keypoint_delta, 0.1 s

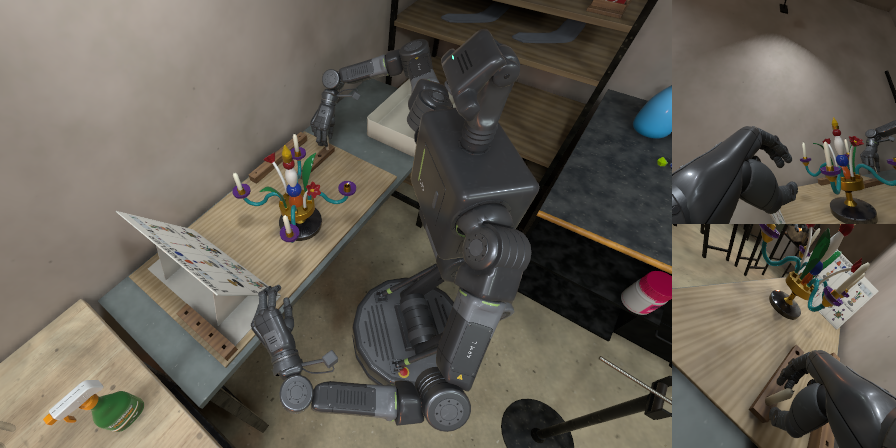R -77 947 1112, 0 100 0, -46 0 -89, 31, tips 15 24 125, 23 70 125, 6 69 125, -10 41 66, -22 39 59. L -168 793 374, -3 41 91, 55 77 -33, 26, tips 15 -26 124, 24 -67 125, 7 -68 125, -10 -40 66, -21 -39 60. Base. Camera 1876, -4 80 59, 100 4 0

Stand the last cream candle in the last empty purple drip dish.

R500500500495500491505500509t500506500i500496500m501495500r500500500l500500499 L500500500t500500500r500500500l500500500 B500500500
